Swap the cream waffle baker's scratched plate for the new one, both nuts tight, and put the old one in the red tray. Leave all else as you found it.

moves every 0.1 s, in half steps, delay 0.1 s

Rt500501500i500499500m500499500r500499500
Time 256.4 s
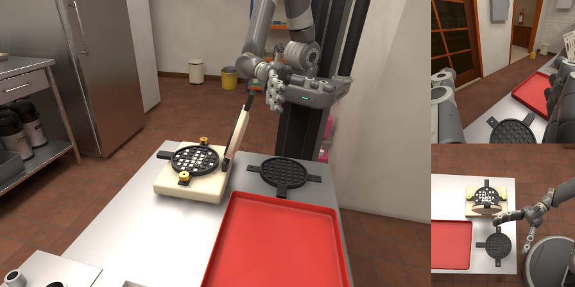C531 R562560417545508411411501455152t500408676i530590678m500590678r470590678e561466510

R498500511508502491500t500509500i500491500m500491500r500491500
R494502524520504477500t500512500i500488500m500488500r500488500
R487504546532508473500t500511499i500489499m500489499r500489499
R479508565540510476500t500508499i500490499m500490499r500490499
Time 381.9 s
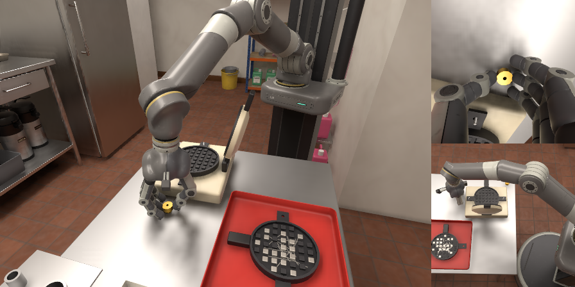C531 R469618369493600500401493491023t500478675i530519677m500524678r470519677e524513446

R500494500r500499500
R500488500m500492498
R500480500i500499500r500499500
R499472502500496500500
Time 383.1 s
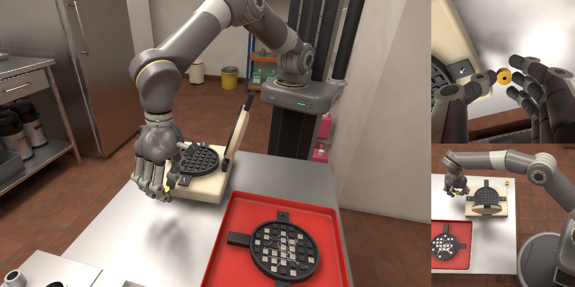C531 R468604372498600495460494409023t500478675i530517677m500524679r470517677e519506456

R510486523500408497500t500504499
R514484521500408497500
R515482517500406497500
R513482515501406496500
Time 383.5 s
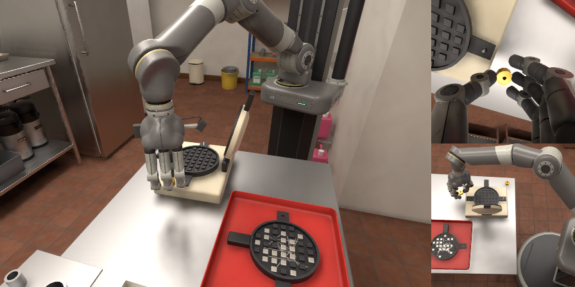C531 R471600377504600495540493408023t500478676i530517677m500524678r470517677e515504462

R512482517501406496500
R515482517498406496500t500504499i500501500
R515482517498406496500m500493498
R513480515500406497500r500501500
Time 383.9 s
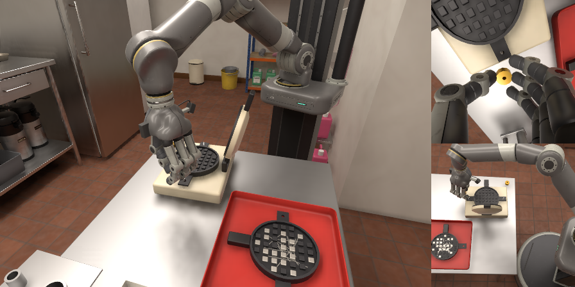C531 R474596381509600499591491458023t500477676i530518677m500524678r470517677e513504466

R514482514500406497500t500504499e493504509
R518484516498404496500
R515492517497408498500
R511506511497424498500t500505499r500499500
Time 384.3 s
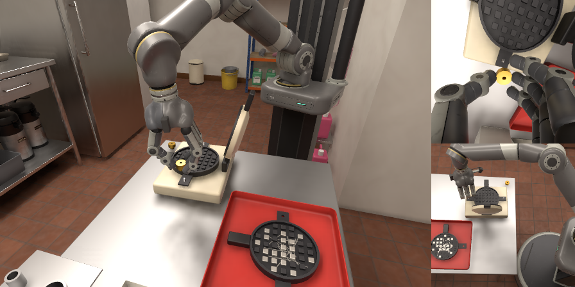C531 R477593384510599503597490521023t500477676i530518677m500524678r470518677e512503468

R508516506500444497500
R502514501501472498500
R500504500t500504498m500494498
R500498500500500500500t500503499r500501500
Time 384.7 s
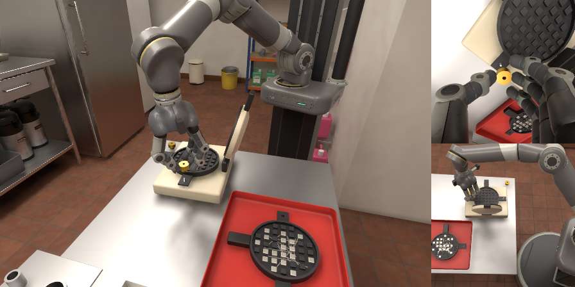C531 R478596385510599506589488545023t500477676i530518677m500524678r470517677e511504468

Rt500502499i500501500
R500502500499502502500
R499514502495508506500t500503499
R500524503494510508500t500505498i500499500m500493498r500499500
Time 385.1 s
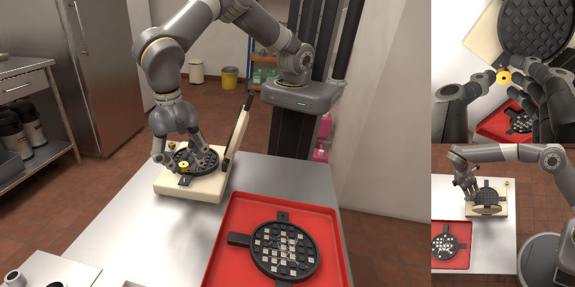C531 R478597385508600504590491543023t500477676i530519677m500523678r470518677e511503469

R500524503496506505500t500507498i500498500m500492498r500498500
R500520500t500508498
R498516499t500507498
R500514500500504500500t500505498m500493498
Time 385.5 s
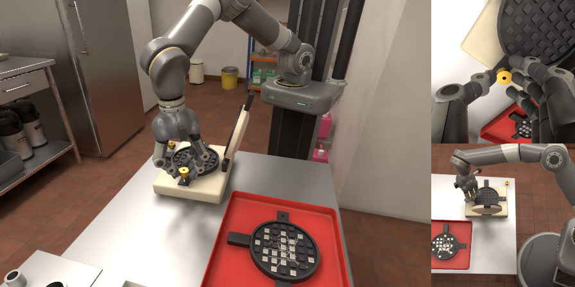C531 R477602385506600502591494541022t500478676i530517677m500524679r470517677e511504470

R500510500500514500500t500503499i500501500m500493498r500501500
R500508500500520500500t500502499m500494498r500502500
Rt500502500m500495499
Rt500502500i500501501
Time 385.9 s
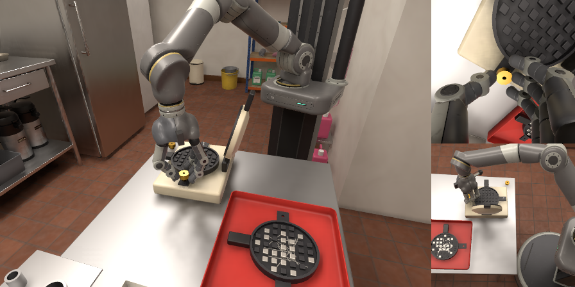C531 R477604385506600502595494531023t500477676i530518678m500524679r470518677e510504470

Rt500503499i500501500m500494498
Rm500494499
R502500501500514500500t500502499m500495499r500501501
R500502503500550503500e527474488
R499500502500582503500t500503499m500494498
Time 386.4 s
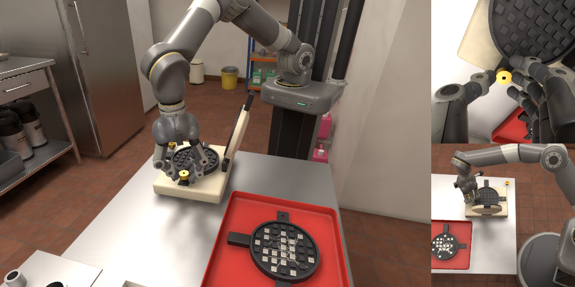C531 R477604385506600501599494514023t500477676i530519677m500523679r470519678e513502469

R499498502499594502500r500499500e526472493
R498500503499596502500
R500498503500596500500t500504498
R500498503500596500500t500504499
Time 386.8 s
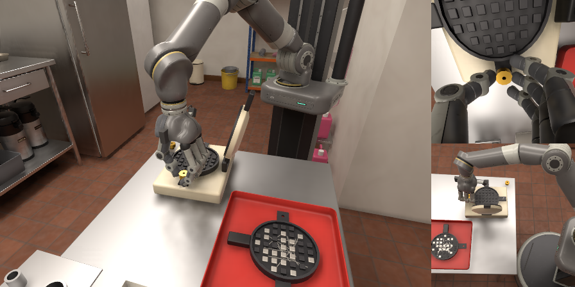C531 R477604385504600497583495444023t500477676i530519677m500523678r470519678e518496467

R500500503500594500500
R502498501500594500500t500505499i500499500m500493498r500499499
R502498501500596500500
R503498502500598500500t500504499m500494499
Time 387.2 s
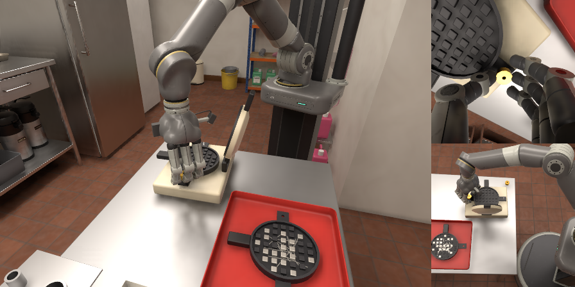C531 R477604385501600495523495403023t500478676i530518677m500524678r470518677e524493465

R504500501500598500500t500502499r500501500
R506502499498600499500i500501501m500495499
R506502499498600499500t500501500r500502501
R506502499500600500500t500501500
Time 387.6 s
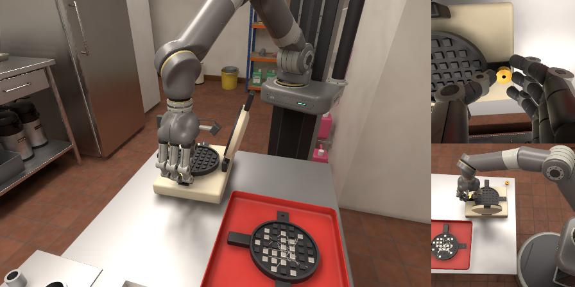C531 R477604386497600495449494414022t500478676i530519678m500524679r470518677e530490461

R507502495501600498500t500501500m500495498
R507502495500602497500
R505502494500604500500m500496499e523506477
R504502495500604500500t500502499e523508474
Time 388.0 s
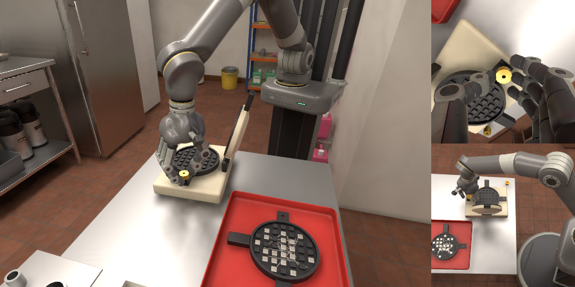C531 R478604385495600499401495486024t500476676i530519678m500523679r470519678e536490456

R502502494500604500500
R500502497500604500500
R500500497500606500500m500495499
R500500497500608500500t500504499i500499499r500499499
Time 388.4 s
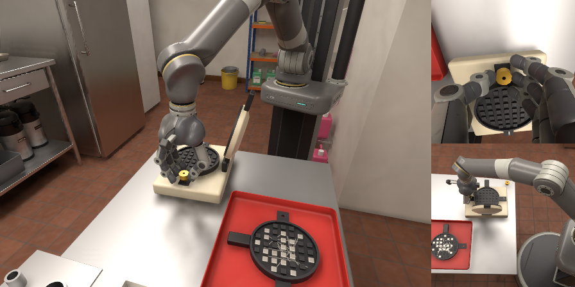C531 R478604385496600502417495555024t500476676i530519678m500524679r470519678e542493449

R500502497500610500500m500494498
R498500499500610500500
R498500499500610500500t500504499
R498500499500610500500t500505499m500493498
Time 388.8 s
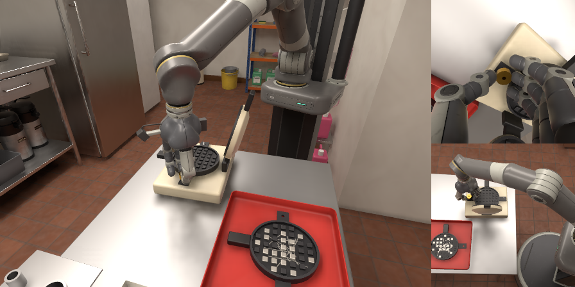C531 R478604384499600505487495599023t500477676i530518677m500524679r470518677e546497443

R497500500500608500500r500499500
R497500500500608500500m500494498e508514483
R499500502500610500500t500503499
R500502503500596500500t500502499m500496499r500501500
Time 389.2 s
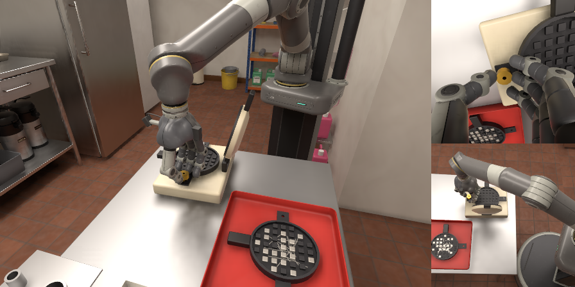C531 R477604385503600503573495569023t500477676i530518677m500524679r470517677e549500439

R502500501500552500500t500501500m500499500r500501500
R500500500500514500500t500499500i500501500m500501500r500502500
Rt500498500i500503500m500503500r500503500
Rt500496500i500504500m500504500r500504500
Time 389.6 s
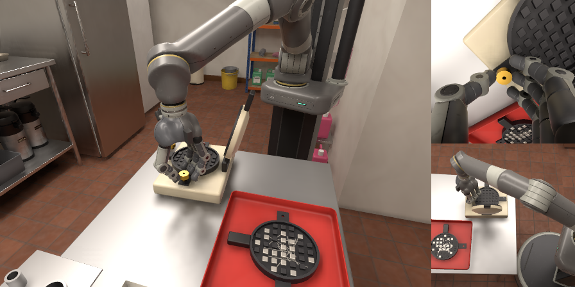C531 R477604385504600503582495558026t500476676i530519677m500526679r470519677e550501438

Rt500494500i500507500m500505500r500506500
Rm500502500r500506501
Ri500505501m500500499
Rr500503501
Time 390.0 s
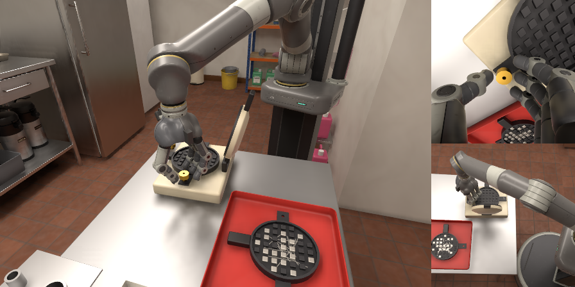C531 R477604385504600503581495558034t500470676i530526678m500528678r470526678e550501438

Rm500499499
R500498500500486500500i500501500m500499500
R502492501500446500500
R503488502500408500500
R500492503500394500500
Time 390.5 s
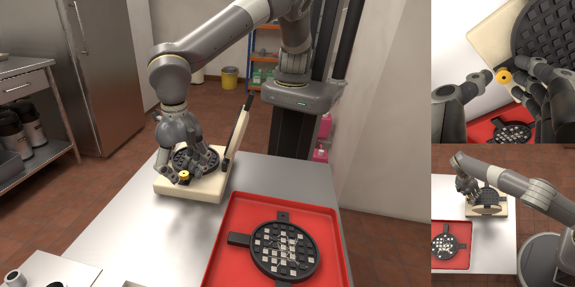C531 R478603385502600504553495585034t500470676i530527678m500527678r470527678e548499440

R500498500500392500500
R500500500500392500500
R502498501500394500500
R502498501500394500500
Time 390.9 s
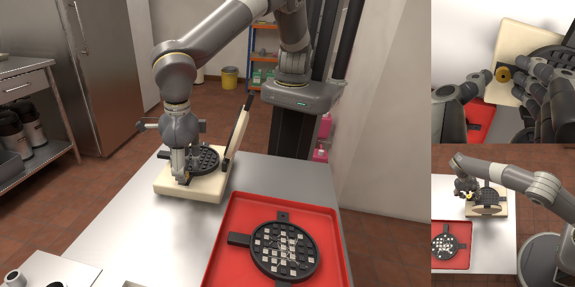C531 R478602385499600505482495598034t500470676i530527678m500527678r470527678e545495445

R500500500500392500500
R500500500500392500500
R499500502500394500500
R499500502500394500500
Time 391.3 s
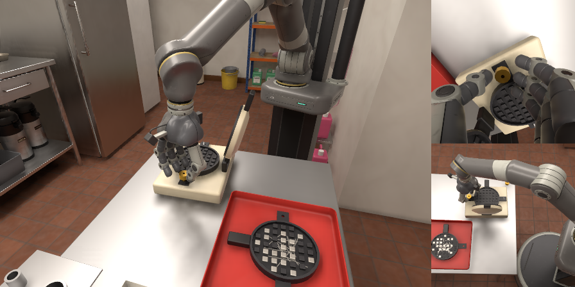C531 R478602385496600502415495553034t500470676i530527678m500527678r470527678e541492450

R500500500500394500500
R502498501500396500500e471490533
R500498503500396500500
R499500502500398500500
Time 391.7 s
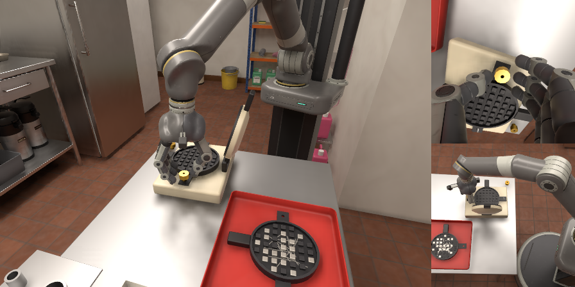C531 R478602385495600499404495474034t500470676i530527678m500527678r470527678e536490457

R498500499500400500500
R500500500500400500500
R499500502500402500500
R500500500500402500500
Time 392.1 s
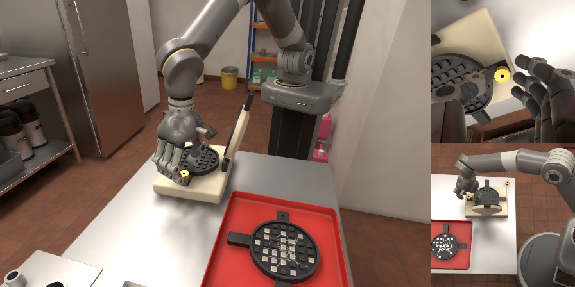C531 R478602385497600495459494409034t500470676i530527678m500527678r470527678e530490462

R500500500500402500500
R499500502500402500500
R499500502501404498500
R500500500501404498500
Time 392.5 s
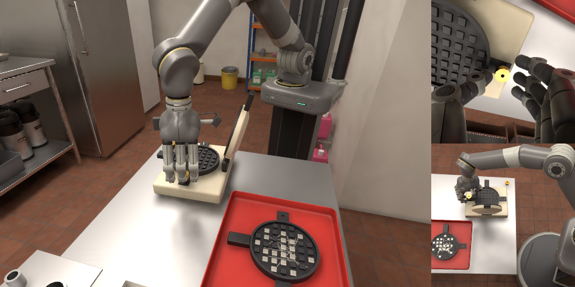C531 R478602385501600495533495406034t500470676i530527678m500527678r470527678e524493466

R501500498500402500500
R500500500500402500500e468522515
R500502500500402500500e458528521
R498502499500402500500e449538526
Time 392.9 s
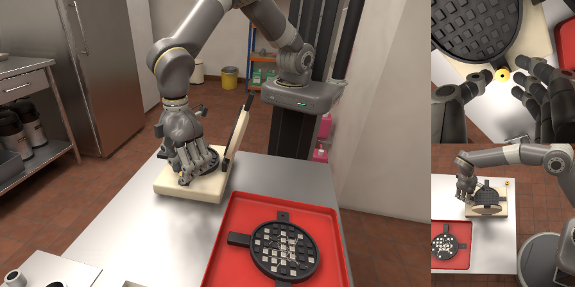C531 R478602385504600497585495447034t500470676i530527678m500527678r470527678e516497469

R500500500500398500500e442550531
R500502500500396500500e442560531
R497506498500400500500e447564525
R497510498500406500500t500503500i500498500m500498500r500498500e458560515
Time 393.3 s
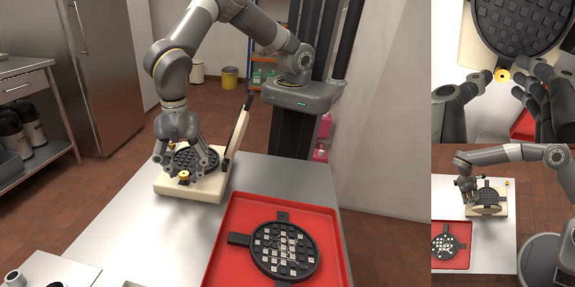C531 R478602385505600501597495523034t500470676i530527678m500527678r470527678e504510475

R498510499500436500500t500506500i500495500m500495500r500495500e478536506
R500504500502474501500m500495500e494512501
Rt500505500i500495500m500495500r500495500
Rt500502499i500500499m500499500r500500499
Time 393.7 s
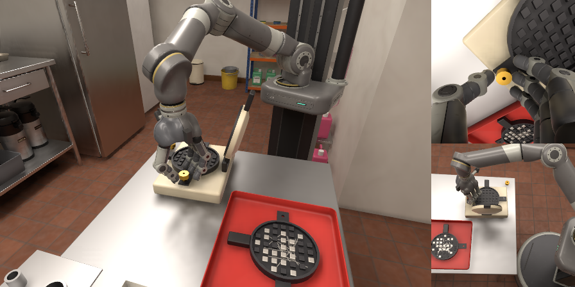C531 R477604385504600503581495559025t500475676i530523678m500524679r470522678e501515476

Rt500504498i500499499m500498499r500499499
Rt500507497i500499499m500496498r500499499
hold
Ri500497500m500495499r500497500
Ri500498500m500495499
hold
R500500500500502500500i500499500m500494499
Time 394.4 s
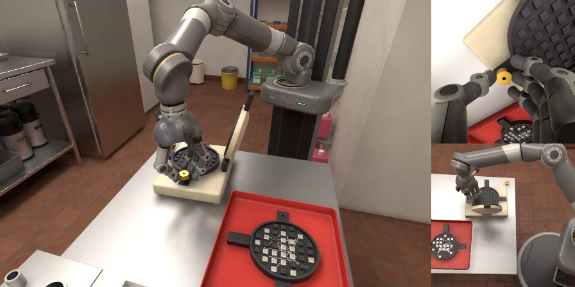C531 R477604385504600503581495558023t500477675i530520677m500524678r470519677e501515476

R500500500500532500500t500506499e515478497
R500500500500574500500t500506498m500494498e535452484
R500500503500596500500i500499500r500499500e551436477
R500500503500600500500t500506498m500493498e562434470
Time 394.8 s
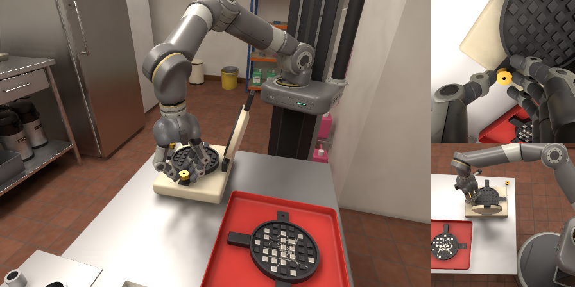C531 R477604385505600501597495524023t500478675i530519677m500524678r470519677e508506473

R499498502499600502500e558446472
R500498503499600502500
R500498503498598499500
R500500503498596499500
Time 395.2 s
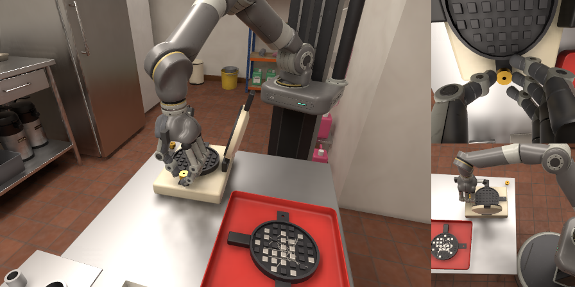C531 R477604385504600497586495449023t500478675i530518677m500524678r470518677e517497469

R502498501500596500500
R502498501500598500500
R503500500500598500500
R503500500500596500500
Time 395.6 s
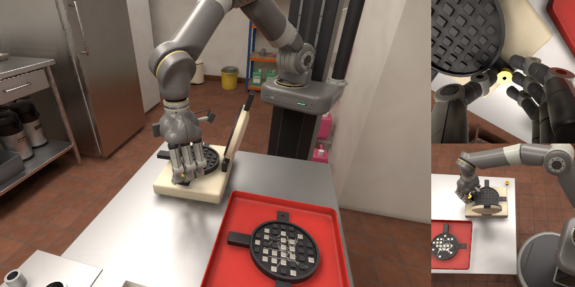C531 R478604386501600494528494404023t500478675i530518677m500524678r470518677e522493467

R503500500500596500500
R503500500500598500500
R501500498500598500500
R501500498500598500500
